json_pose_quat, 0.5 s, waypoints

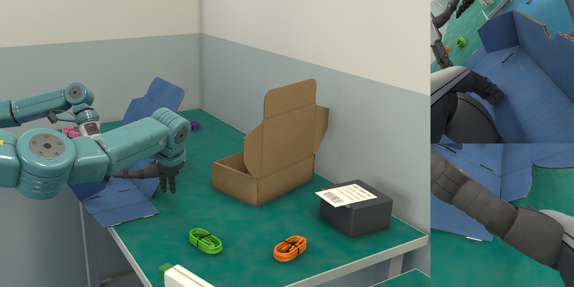R 634 -123 834, -11 -21 -97, 38 89 -24, 96, tips 122 1 31, 26 144 96, 4 153 102. L 538 196 816, 2 -1 -100, -17 99 -1, 90, tips 15 5 125, 21 -99 126, 5 -100 125. Base. Camera 310 -1091 1374, 39 85 -35, 91 -42 0
{"right": {"position": [0.634, -0.123, 0.834], "rotation": [0.031, -0.201, -0.972, 0.117], "gripper": 0.096, "thumb": [0.122, 0.001, 0.031], "index": [0.026, 0.144, 0.096], "middle": [0.004, 0.153, 0.102]}, "left": {"position": [0.538, 0.196, 0.816], "rotation": [0.008, -0.083, 0.996, -0.006], "gripper": 0.090, "thumb": [0.015, 0.005, 0.125], "index": [0.021, -0.099, 0.126], "middle": [0.005, -0.100, 0.125]}, "base": [0.000, 0.000, 0.000]}

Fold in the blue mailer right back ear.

{"right": {"position": [0.612, -0.083, 0.825], "rotation": [0.027, -0.200, -0.972, 0.122], "index": [0.027, 0.143, 0.097], "middle": [0.004, 0.154, 0.102]}, "left": {"position": [0.536, 0.198, 0.800], "rotation": [0.000, -0.080, 0.997, -0.005], "gripper": 0.096, "thumb": [0.014, 0.008, 0.124], "index": [0.021, -0.099, 0.125], "middle": [0.004, -0.107, 0.126]}}
